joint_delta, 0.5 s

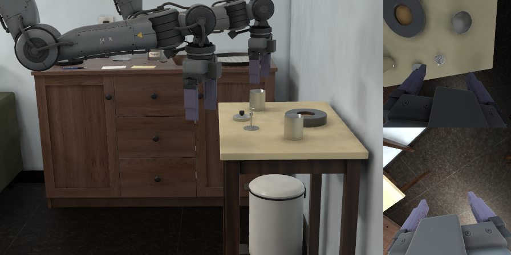R joints 14 -8 -28 86 -1 -103 30, 463 -11 191, 0 0 -100, 0 -100 0, 94. L joints 11 7 26 89 5 -102 -32, 449 470 182, 0 0 -100, 0 -100 0, 94. Torso joints 624. Base. Camera 990 -1179 517, -41 87 -28, 91 42 -2

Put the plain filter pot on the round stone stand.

R502498503511493486505500 L502502500511495486504500 T449 B500500500
